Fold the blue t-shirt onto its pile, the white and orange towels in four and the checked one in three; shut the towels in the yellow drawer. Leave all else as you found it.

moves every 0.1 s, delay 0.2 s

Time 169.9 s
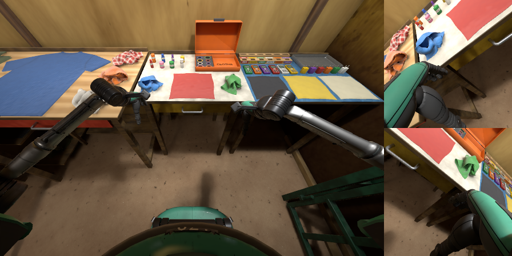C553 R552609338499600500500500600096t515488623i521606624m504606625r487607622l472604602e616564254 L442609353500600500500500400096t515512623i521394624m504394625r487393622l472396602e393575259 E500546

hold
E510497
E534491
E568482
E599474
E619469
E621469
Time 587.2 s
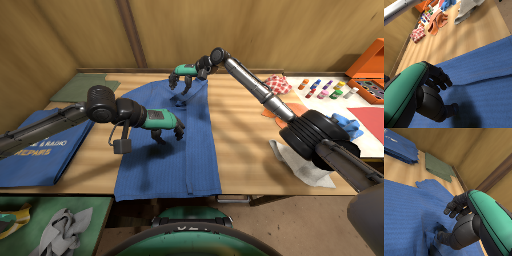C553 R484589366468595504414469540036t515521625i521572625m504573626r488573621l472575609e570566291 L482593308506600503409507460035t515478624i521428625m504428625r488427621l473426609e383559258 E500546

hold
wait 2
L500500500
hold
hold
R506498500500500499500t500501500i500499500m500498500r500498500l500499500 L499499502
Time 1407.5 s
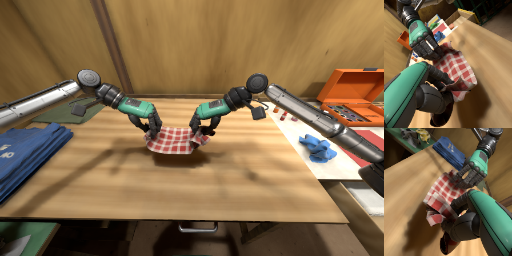C542 R508580329480598501402480502000t516544622i521559625m504559625r487554622l472555609e600558277 L466579332520598499402520502000t515455621i528448625m504445626r488452622l472450609e386546267 E500532

R516497494 L517497494
R516497495 L516497495e503495505
R516498495 L516498495e503495505
R515498494 L515498495e503499504
R514498495 L513497495
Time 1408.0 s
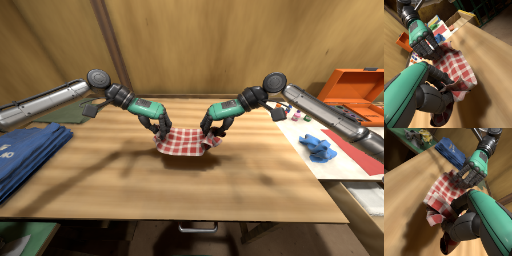C542 R517578326480598501402480502000t516544622i521559625m504559625r487554622l472555609e607558271 L475578329519598499402519502000t515455621i528448625m504445626r488452622l472450609e388545269 E500532

R510498496 L509498496
R506499498 L506499498
hold
hold
R500499500
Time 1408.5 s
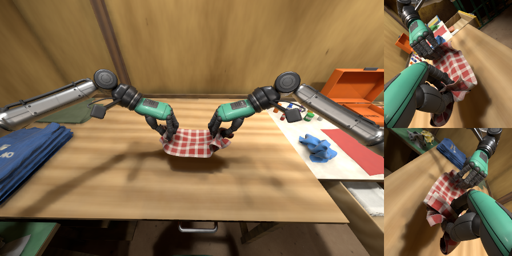C542 R523578324480598500402480502000t516544622i521559625m504559625r487554622l472555609e610557267 L480577327520598499402520502000t515455621i528448625m504445626r488452622l472450609e390545271 E500532

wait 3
B500499500
B499497500
L501499499 B498493500
B497489500
B496485500
B495481500
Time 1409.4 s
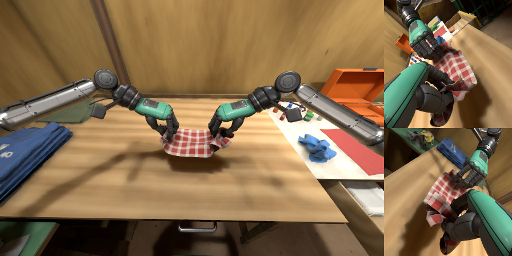C542 R523578324481598500402481502000t516544622i521559625m504559625r487554622l472555609e611557267 L480578327520598499402520502000t515455621i528448625m504445626r488452622l472450609e390545271 E500532

B494477500
B492474499
B491471499
B491468500
B490465500
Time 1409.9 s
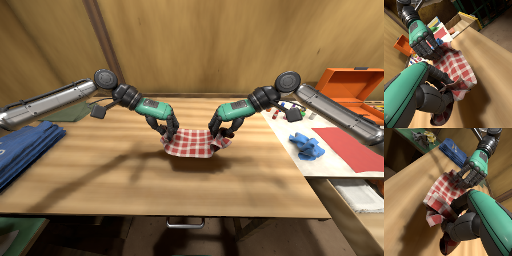C542 R523578324480598500402480502000t516544622i521559625m504559625r487554622l472555609e611557267 L480577327520598499402520502000t515455621i528448625m504445626r488452622l472450609e390545271 E500532

B489462499
B489459499
B488456500
B487453500
B486451499
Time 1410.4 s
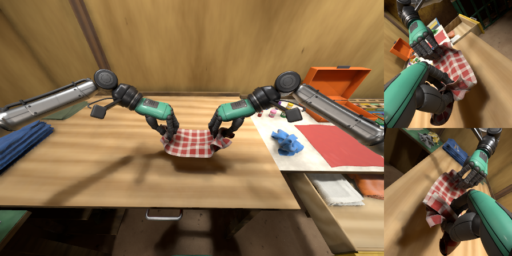C542 R523578324480598500402480502000t516544622i521559625m504559625r487554622l472555609e611557267 L480577327520598499402520502000t515455621i528448625m504445626r488452622l472450609e390545271 E500532

B486449499
B485447499
B484445499
B484444499
B484443499
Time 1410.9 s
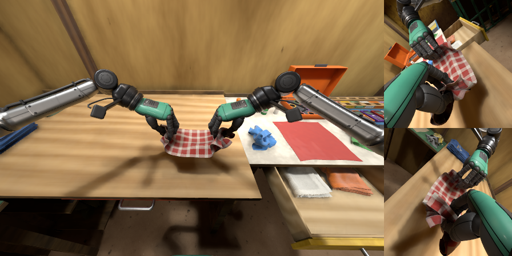C542 R523578324480598500402480502000t516544622i521559625m504559625r487554622l472555609e611557267 L480577327520598499402520502000t515455621i528448625m504445626r488452622l472450609e390545271 E500532

B484442499
B483441499
B483440500
B483440500
B483440499
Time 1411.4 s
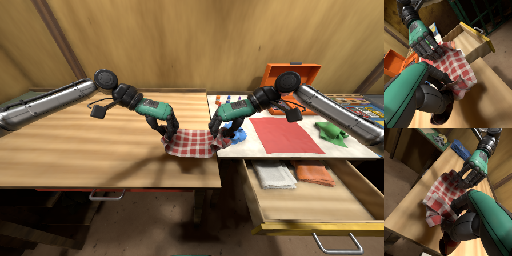C542 R523578324480598500402480502000t516544622i521559625m504559625r487554622l472555609e611557267 L480577327520598499402520502000t515455621i528448625m504445626r488452622l472450609e390545271 E500532

B483440499
B484441499
B484442499
B484443499
B484444500
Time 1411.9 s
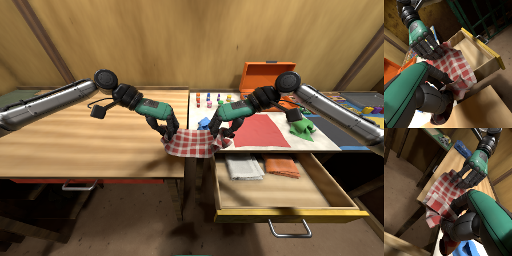C542 R523578324480598500402480502000t516544622i521559625m504559625r487554622l472555609e610557267 L480577327520598499402520502000t515455621i528448625m504445626r488452622l472450609e390545271 E500532

B485445499
B485447499
B486449499
B486451500
B487453499
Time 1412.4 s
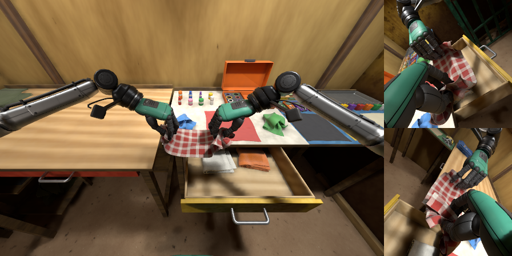C542 R523578324480598500402480502000t516544622i521559625m504559625r487554622l472555609e610557267 L480577327520598499402520502000t515455621i528448625m504445626r488452622l472450609e390545271 E500532

B487456499
B488459499
B489461500
B490464500
B491468500
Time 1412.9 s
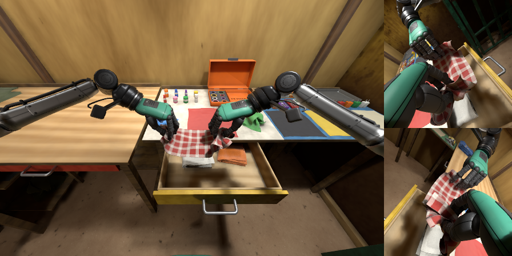C542 R523578324480598500402480502000t516544622i521559625m504559625r487554622l472555609e610557267 L480577327520598499402520502000t515455621i528448625m504445626r488452622l472450609e389545271 E500532

B492471499
B493474499
B494478500
B495482500
B496485500
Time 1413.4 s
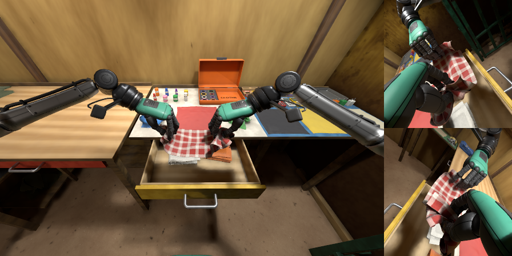C542 R523578324480598500402480502000t516544622i521559625m504559625r487554622l472555609e610557267 L480577327520598499402520502000t515455621i528448625m504445626r488452622l472450609e390545271 E500532

B497488500
B498492500
hold
hold
hold
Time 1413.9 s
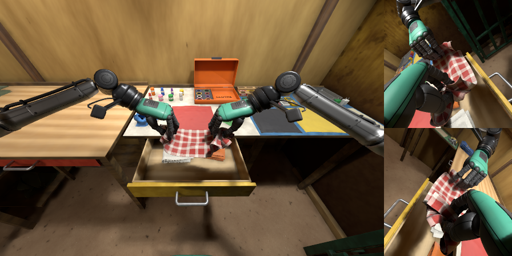C542 R523578324480598500402480502000t516544622i521559625m504559625r487554622l472555609e610557267 L480577327520598499402520502000t515455621i528448625m504445626r488452622l472450609e389545271 E500532

hold
hold
R501501500 L501501500
R499504500 L499504500
R498507501 L498507501
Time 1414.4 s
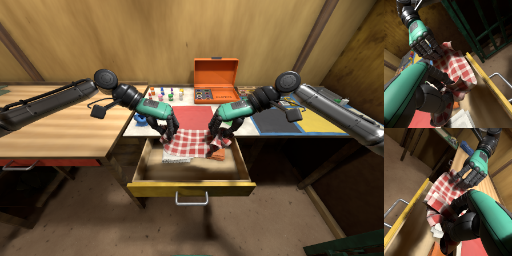C542 R523578324480598500402480502000t516544622i521559625m504559625r487554622l472555609e611557267 L480577327520598499402520502000t515455621i528448625m504445626r488452622l472450609e390545271 E500532

R497510502 L497509501
R498512502 L497511501
R498513502500499499500 L497513502500499500500
R497513502 L497514502
R496514502 L496514502
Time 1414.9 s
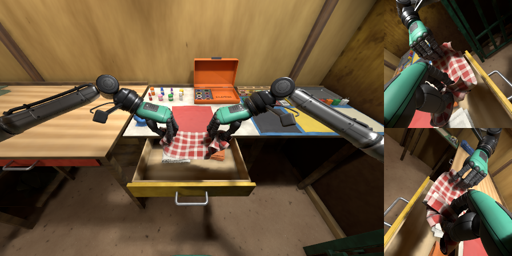C542 R522582325480598500402480502000t516544622i521559625m504559625r487554622l472555609e610558267 L479581328520598499402520502000t515455621i528448625m504445626r488452622l472450609e390547271 E500532

R497514502 L496514502
R497513502 L497513502
R497513502 L498513501500499500500
R497514502500499499500 L497513501
R497514502 L497513502
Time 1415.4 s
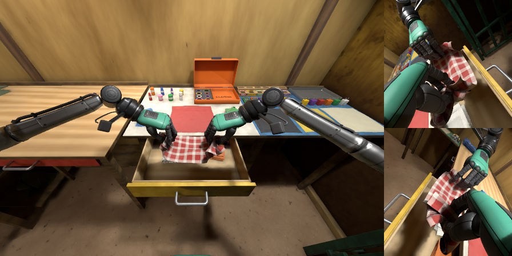C542 R520589326481598500402481501000t516544622i521559625m504559625r487554622l472555609e608561268 L478589329520598500402520501000t515455621i528448625m504445626r488452622l472450609e389549270 E500532

R497513502 L497514502
R498513502 L497514501
R499514501 L498513501501499500500e499501499
R499514501 L499513501
R498514501 L499513501
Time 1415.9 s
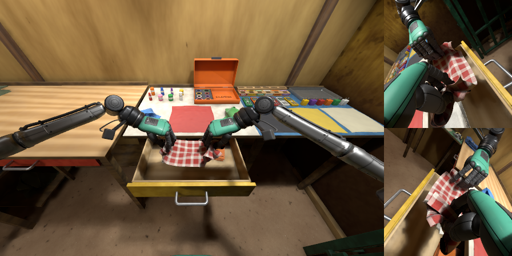C542 R519597327482598500402482500000t516544622i521559625m504559625r487554622l472555609e606564268 L476597330520598500402520500000t515455621i528448625m504445626r488452622l472450609e390552269 E500532

R498513501 L498514500
R500514500e499501500 L499514500
R500514500 L500514500
R500513500 L500514500
R500514499 L500514499
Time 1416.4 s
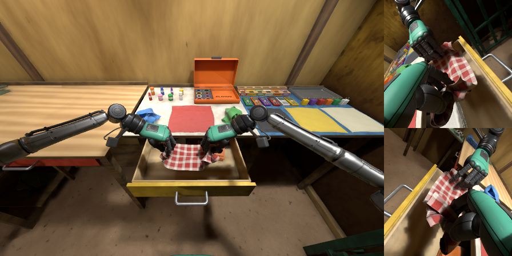C542 R518605328482598500402482500000t516544622i521559625m504559625r487554622l472555609e605566268 L475604330520598500402520500000t515455621i528448625m504445626r488452622l472450609e390554269 E500532

R500514499 L500513499
R500514499 L500514499
R500514499 L500514500
R500514500 L500514499
R500514499 L500514498
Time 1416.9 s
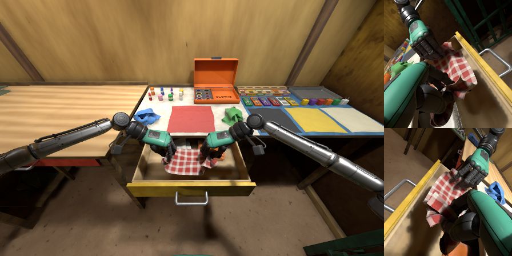C542 R518612328482598500402482500000t516544622i521559625m504559625r487554622l472555609e605569267 L475612330520598500402520500000t515455621i528448625m504445626r488452622l472450609e391557269 E500532

R500514498500500499500 L500513498
R500514498 L500513498
R500513498 L500514498
R501514497 L500514498e502502501
R501514497 L500514497
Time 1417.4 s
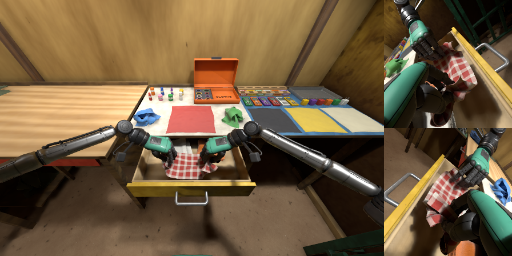C542 R518620327482598500402482500000t516544622i521559625m504559625r487554622l472555609e603572266 L475619330520598500402520499000t515455621i528448625m504445626r488452622l472450609e392560268 E500532

R501514498 L499513498
R500514498 L499514498
R500514498 L500514498
R500513499 L500514498
R501513499 L500514498
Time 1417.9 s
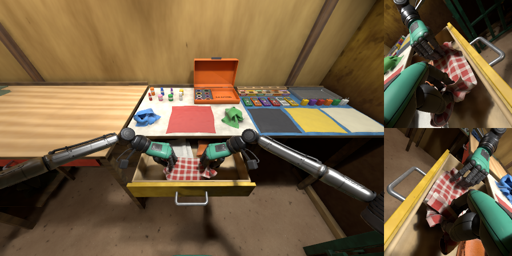C542 R518628326482598500402482500000t516544622i521559625m504559625r487554622l472555609e603574265 L475627329520598500402520499000t515455621i528448625m504445626r488452622l472450609e393563268 E500532

R500513498 L500512499
R500511499 L500511499
R501508500 L499508500
R501505500 L500505500
R500502499
